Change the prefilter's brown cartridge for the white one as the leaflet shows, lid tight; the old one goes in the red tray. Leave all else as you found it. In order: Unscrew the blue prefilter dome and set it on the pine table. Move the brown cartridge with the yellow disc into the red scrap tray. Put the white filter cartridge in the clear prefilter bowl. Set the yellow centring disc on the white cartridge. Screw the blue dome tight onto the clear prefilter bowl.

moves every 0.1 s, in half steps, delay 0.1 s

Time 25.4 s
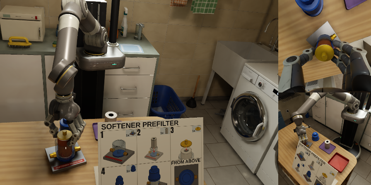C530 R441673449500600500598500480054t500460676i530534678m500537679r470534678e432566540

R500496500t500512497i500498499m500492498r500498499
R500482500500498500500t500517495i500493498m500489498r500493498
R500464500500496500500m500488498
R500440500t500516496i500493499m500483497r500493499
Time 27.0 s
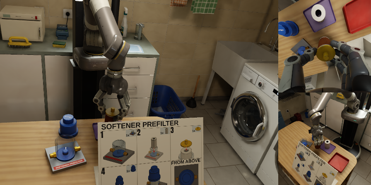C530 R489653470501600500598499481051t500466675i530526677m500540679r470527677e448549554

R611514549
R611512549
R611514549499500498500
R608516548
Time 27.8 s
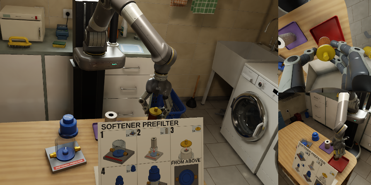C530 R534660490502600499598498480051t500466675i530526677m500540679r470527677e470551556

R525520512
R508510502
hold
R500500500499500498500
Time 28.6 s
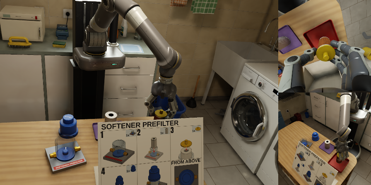C530 R541665493503600499598497480051t500466675i530526677m500540679r470527677e474553555

R500540500
R500548500
R500544500
R498532501
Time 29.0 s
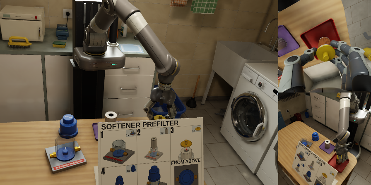C530 R542673493503600500598497480051t500466675i530526677m500540679r470527677e475557552

R498520501
R500514500
R500506500
hold
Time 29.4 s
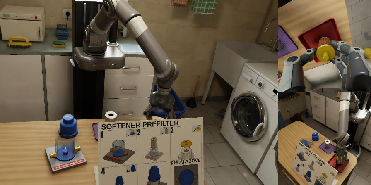C530 R542678493503600499598497480051t500465675i530526676m500540679r470527677e476559550

hold
Rt500512498m500484497r500497499
Rt500504499i500499500m500495499r500499500
Rt500499500i500501500m500501500r500501500
Rt500498500i500502500m500502500r500502500
R500498500t500497500i500504500m500503500r500504500
R500494500500502500500t500496500i500505500m500504500r500505500
R500486500500500500500t500487500i500517501m500511499r500517501
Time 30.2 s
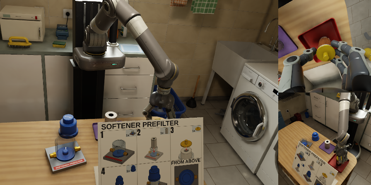C530 R541678493503600499598497480056t500463675i530528677m500542679r470529677e476559551

R498476501t500480500i500525501m500518499r500524501e490492503
R496452500t500474500i500529501m500523499r500529501
R485432501t500477500i500527500m500522500r500526500
R451436506t500482500i500518500m500513500r500518500
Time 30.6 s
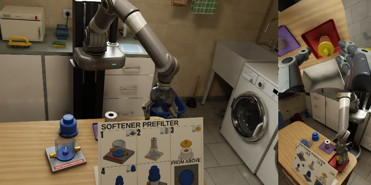C530 R541670493504600499598496480098t500442676i530555678m500563678r470556678e474556552

R417454511501500502500i500510500m500503500
R399474511
R394490514502500504500
R391500514
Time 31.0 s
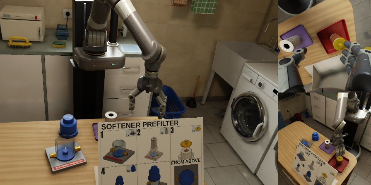C530 R525661495503600499598497480118t500429676i530569678m500570678r470569678e464546560

R393504513502500504500
R391508514
R396512513
R413516511501500502500
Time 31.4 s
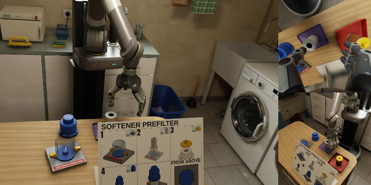C530 R498663499501600499598498481118t500428676i530569678m500570678r470569678e453539567

R432520509
R455522506502500504500
R477518503
R491510500
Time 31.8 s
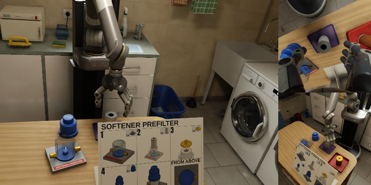C530 R484667500500600500598500481118t500428676i530569678m500570678r470569678e448537569

hold
hold
hold
R501510497t500506500i500496500m500496500r500496500
R501524497t500514500i500489500m500488500r500489500
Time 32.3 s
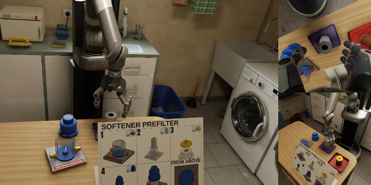C530 R484668500500600500598500481118t500428676i530569678m500570678r470569678e447538569

R501538497i500489500r500489500
R499544498i500489500m500488500r500489500
R499536498i500488500m500488500r500488500
R500524500t500503500i500488500m500488500r500488500
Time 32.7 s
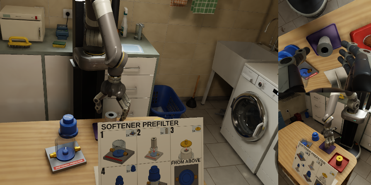C530 R484675500500600501598500481094t500440676i530558678m500558678r470558678e448541564

R498510501t500505500i500495500m500495500r500495500
Rt500508500i500496500m500496500r500496500
R500500500t500503500i500499500m500499500r500499500
Rt500504500i500495500m500495500r500494500
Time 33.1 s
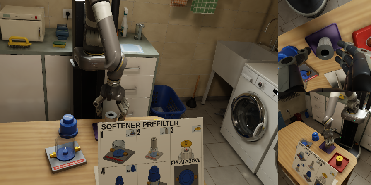C530 R484678500500600500598500481080t500445676i530549678m500548678r470549678e448542562

Rt500504500i500499500m500499500r500498500
Rt500506500i500497500m500497500r500498500
Rt500512499i500494499m500494499r500495499
Rt500507500i500491500m500492500r500491500
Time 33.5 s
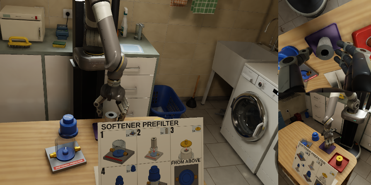C530 R484679500500600500598500481073t500449676i530546678m500546678r470545678e448542562

Rt500512500i500488500m500488500r500488500
Rt500512500i500488500m500488500r500488500
R500500500498502501500t500512500i500495500m500495500r500495500
Rt500498500i500495500m500501500r500495500
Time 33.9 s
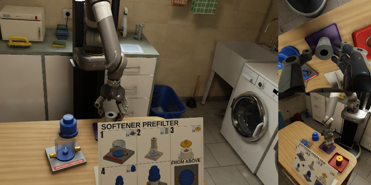C530 R484679500500600500598500481055t500459676i530536678m500537678r470536678e448542562

Rt500504499i500499500m500495499r500499500
R500500500t500510497i500495499m500490498r500495499
R500496500t500519495i500493498m500487497r500493498
R500482500t500519495i500493498m500487497r500493498
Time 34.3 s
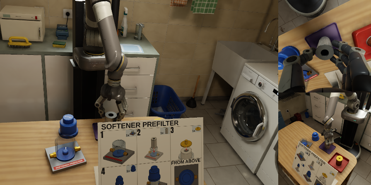C530 R484679500500600500598500480053t500461676i530530678m500538678r470530678e449542563

R496464497500498500500t500518495i500493498m500483496r500494498
R488440486t500517496m500480496
R474424469501500497500
R454428445
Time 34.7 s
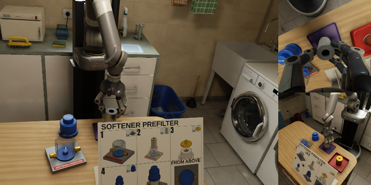C530 R483673499499600499598500481051t500465675i530527677m500539678r470525676e448539567

R438442427r500497500
R429458416e466520471
R425466413499500498500
R425470413
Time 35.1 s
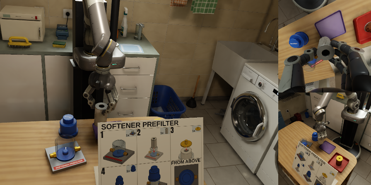C530 R470657483501600500598499481051t500465675i530526677m500539678r470525677e441540565

R427472412499500498500
R427476412
R427480417
R435486426
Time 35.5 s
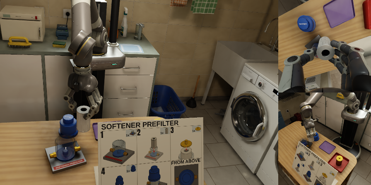C530 R454651463503600500598497481051t500465675i530526677m500539678r470524677e435548555

R449496439497500499500
R468508458
R483512477
R493506492
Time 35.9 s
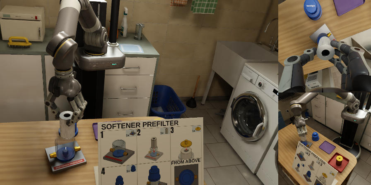C530 R442650450504600500598496481051t500465675i530526677m500539678r470524677e432558546

hold
hold
hold
R500516500
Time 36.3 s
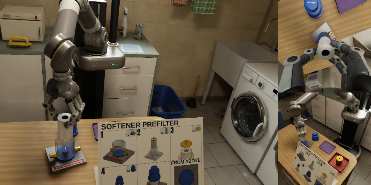C530 R441651449503600499598497481051t500465675i530526677m500539678r470524677e432559545

R497536499
R497554499
R499562498
R500562500
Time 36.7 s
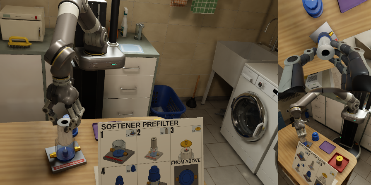C530 R441656448503600499598497481051t500465675i530526677m500539678r470524677e431561544

R500552500
R498538501
R498526501
R501518502
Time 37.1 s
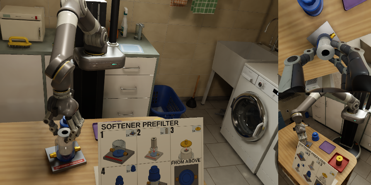C530 R441670448503600499598497481051t500465675i530526677m500539678r470524677e430565541

R501516502
R500510500
hold
hold
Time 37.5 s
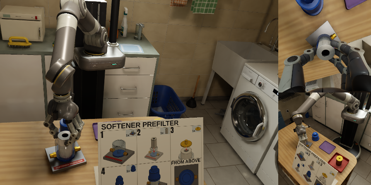C530 R441673448503600499598497481051t500465675i530526677m500539678r470524677e430566540

Rt500512497i500496499m500485497
R500502500502502499500t500504500i500499500m500495500r500499500
Rt500499500i500501500m500501500r500501500
R500500500t500498500i500502500m500502500r500502500
R500498500t500497500i500503500m500503500r500504500
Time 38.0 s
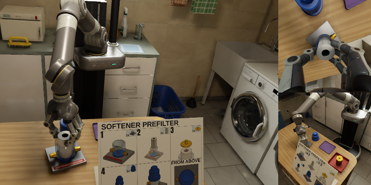C530 R441673448503600499598497480053t500464676i530527677m500540679r470525677e430566540

R500492500t500496500i500504500m500504500r500505500
R500482500t500487500i500518501m500511500r500520501
R503470501t500487500i500519501m500511499r500521501
R518452508500498500500m500506499
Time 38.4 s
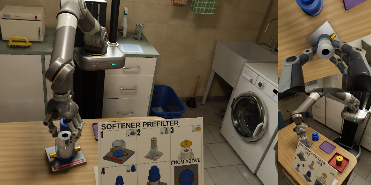C530 R441672448503600499598497480060t500461676i530531677m500544679r470529677e430565540

R539438517i500508500m500500499
R572448532501500502500
R598472542m500498500
R611490545501500502500
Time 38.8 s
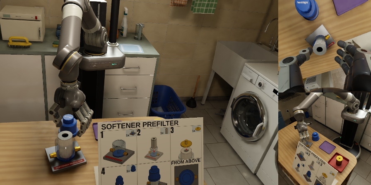C530 R450660453503600499598497481078t500449676i530549678m500551678r470548678e434558545

R612494546501500502500r500501500e538476520
R610496547501500502500
R608498548
R612498546501500502500
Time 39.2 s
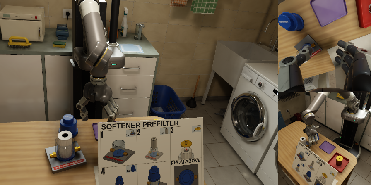C530 R474658463501600499598498480077t500449676i530549678m500550678r470549678e444552550

R612498546
R610498547
R610496547501500502500
R610498547
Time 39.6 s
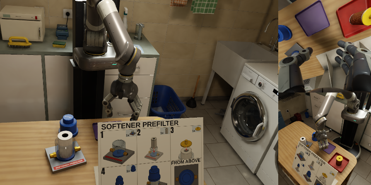C530 R499658474500600500598500480077t500449676i530549678m500550678r470549678e455550553

R610500547
R610500547
R607502547500498500500
R595510542
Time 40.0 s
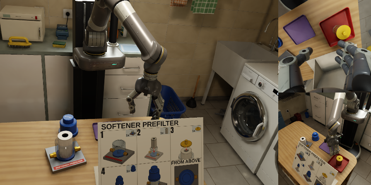C530 R524658485499600500598501480077t500449676i530549678m500550678r470549678e467551555

R580516534501500502500
R550518521
R526518511
R509510504
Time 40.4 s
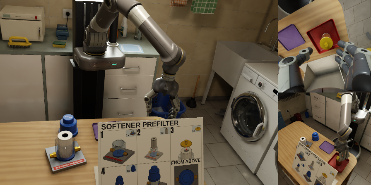C530 R541661492497600500598503480077t500449676i530549678m500550678r470549678e477554555

hold
hold
R497508499t500504500i500496500m500496500r500496500
R497518499t500512500i500488500m500488500r500488500
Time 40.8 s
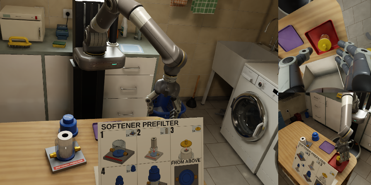C530 R543662493498600500598502481077t500449676i530549678m500550678r470549678e477555555

R498530501i500488500m500488500r500488500
R498536501t500512500i500488500m500488500r500488500
R500530500t500512500i500488500m500488500r500488500
R500518500t500512500i500488500m500488500r500488500
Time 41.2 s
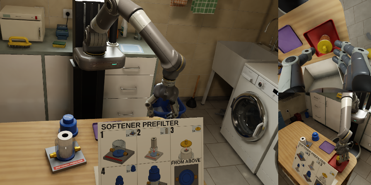C530 R542668493498600501598502481055t500459676i530538678m500538678r470538678e478557553

Rt500512500i500488500m500488500r500488500
R500502500t500512500i500488500m500488500r500488500
R500500500t500512500i500488500m500488500r500488500
Rt500512500i500489500m500489500r500489500
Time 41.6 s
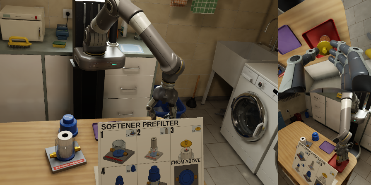C530 R542671493498600500598502481028t500473676i530524678m500524678r470524678e478558552

Rt500502499i500498499m500499499r500499499
Rt500506498i500497499m500497499r500497499
Rt500509496i500496498m500494497r500497498
Rt500511496i500494498m500492498r500494498
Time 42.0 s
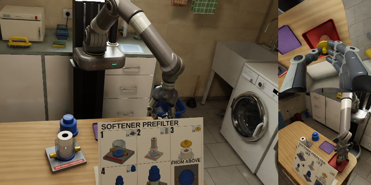C530 R542671493498600500598502481014t500480675i530516678m500518678r470516677e478558553

hold
Ri500497499m500491497
R500498500m500490497
R500488500r500499500
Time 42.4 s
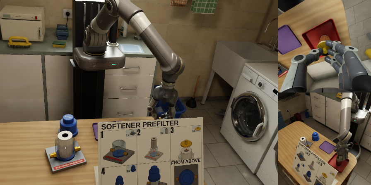C530 R542671493498600500598502481011t500484674i530510676m500518678r470511676e478558553

R497474499
R488460495499500498500i500499500m500489496
R474454489e473480508
R441460475
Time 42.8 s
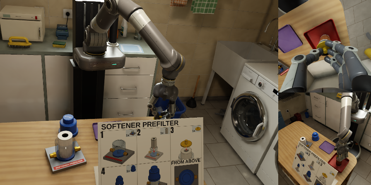C530 R542667493498600500598502481011t500484674i530510676m500518678r470510676e477555554

R408470461501500497500
R393480453
R387488452499500498500
R387494452499500498500
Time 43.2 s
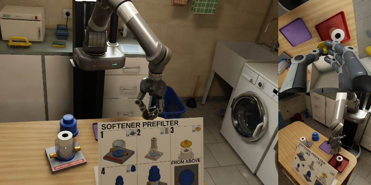C530 R523658485500600500598500481011t500484674i530509676m500518678r470510676e465550555

R387494452501500497500
R385494451501500497500
R387494452498502496500
R387494452498502496500
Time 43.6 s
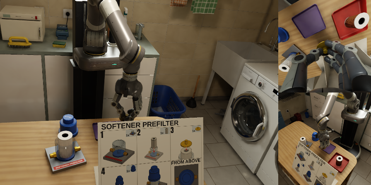C530 R498657474503600500598497481011t500484674i530509676m500518678r470510676e453549554

R387494452
R387496452501500497500
R388496454500500496500e445520482
R387496452e445524482
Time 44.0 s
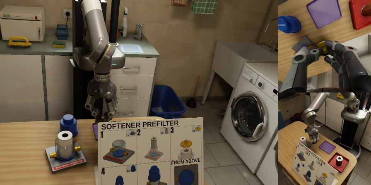C530 R473656463506600499598494480011t500484674i530509676m500518678r470510676e442551551

R388500454499500498500t500507498m500488496r500499500
R402508458499500498500
R419512464
R446516477
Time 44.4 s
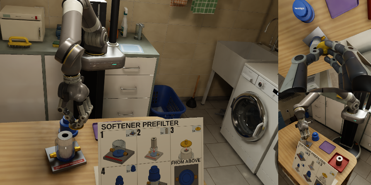C530 R449656452508600499598492481011t500484675i530509676m500518678r470509676e431557547

R471518488
R491510496497500499500i500499500m500487495
hold
hold
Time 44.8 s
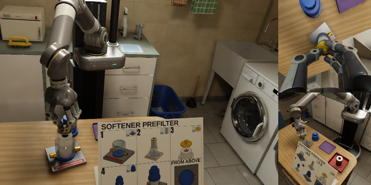C530 R441659449509600498598491481011t500484675i530509676m500518678r470509676e428561544

hold
R500510500
R500520500
R500522500
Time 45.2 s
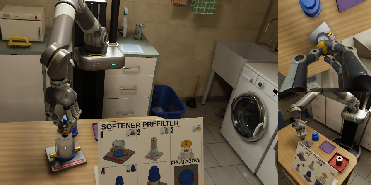C530 R441660449509600498598491481011t500484675i530508676m500518678r470509676e428561544

R500518500499500498500
R500516500
R501516502
hold
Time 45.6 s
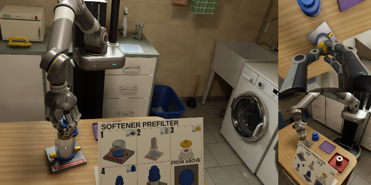C530 R441664449509600497598490481011t500484675i530508676m500518678r470509676e427563543

R500502500
hold
hold
Rt500505498m500490496
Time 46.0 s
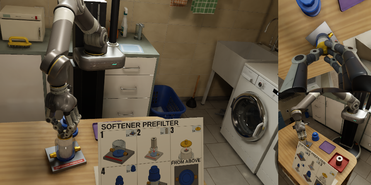C530 R441665449509600497598490481011t500484675i530508676m500518678r470509676e427563543

Rt500502499m500496499
R500500500502502499500t500499500i500501500m500501500r500501500
R500498500t500498500i500503500m500502500r500502500
R500496500t500497500i500504500m500503500r500504500
R501492502t500496500i500505500m500504500r500505500
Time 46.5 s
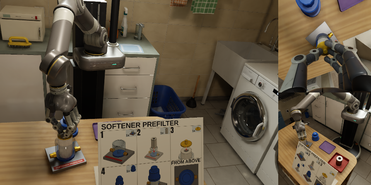C530 R441665449510599498597490480014t500483675i530509676m500520679r470510676e427563543

R501486502t500487501i500516502m500511500r500515502
R500480500500498500500t500479501i500519502m500518499r500524502
R499468503501496502500t500473500i500525502m500520499r500522502
R498460513501494502500t500471500i500528501m500523500r500525501
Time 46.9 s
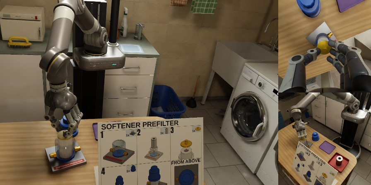C530 R441662449510599498598490480034t500472676i530522677m500530679r470523677e427562544

R494470544499482503500t500470500i500533501m500528500r500528501
R487492577500470504500t500474500i500530500m500526500r500530500
R484512597501462506500i500520499m500517499r500522499
R486526601501458506500i500510499r500512499
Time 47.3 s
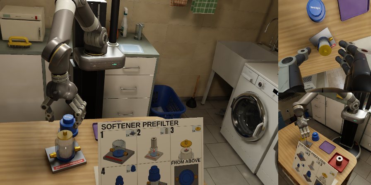C530 R439657458508600499600492494098t500439676i530558679m500561679r470556679e426554551

R485534599501458506500
R485536594499458507500
R488538579501466506500
R492536561502476504500
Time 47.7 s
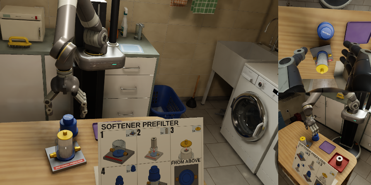C530 R436664480502600500596498527114t500431676i530567678m500568678r470568678e424543564

R495530537501484502500
R496522518501492502500
R499512507500496500500
hold
